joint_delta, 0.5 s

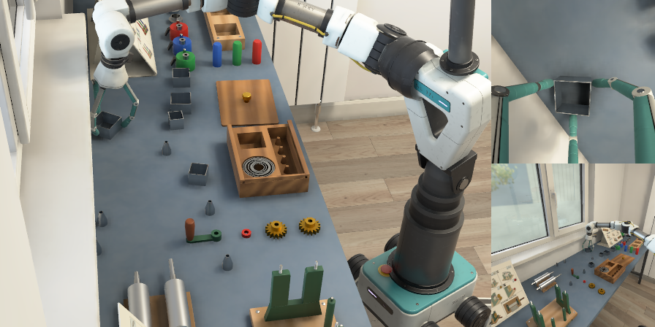R joints -53 124 54 51 -79 80 80, 697 -578 28, 10 -16 -98, -2 99 -16, 78, tips 0 -45 199, 39 22 200, -39 23 199. Torso joints 191. Base. Camera 1342 974 1287, -44 -62 -64, -83 56 3

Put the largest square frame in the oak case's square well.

R499499500501500498501491t500502500i497498500m503498500 B500500500
